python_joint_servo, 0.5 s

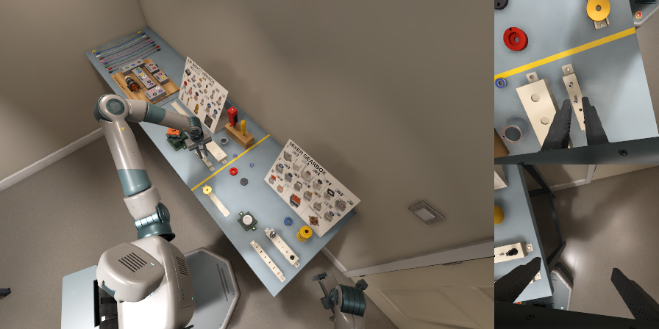R joints 102 43 -89 101 -80 97 -121, 602 -239 163, 0 0 -100, 0 -100 0, 128. L joints 6 129 -40 120 -64 48 104, 332 601 84, 0 0 -100, -98 -17 0, 20. Torso joints 640. Base. Camera 342 -123 1173, 16 46 -87, 94 -34 -1
right.servo_j([1.783, 0.754, -1.559, 1.767, -1.392, 1.687, -2.115])
right.gripper.move(0.128)
left.servo_j([0.111, 2.248, -0.696, 2.099, -1.115, 0.833, 1.811])
left.gripper.move(0.020)
torso.move(0.640)
base.move(0.000, 0.000, 0.000)

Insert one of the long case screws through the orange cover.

left.servo_j([0.090, 2.234, -0.693, 2.097, -1.134, 0.816, 1.826])
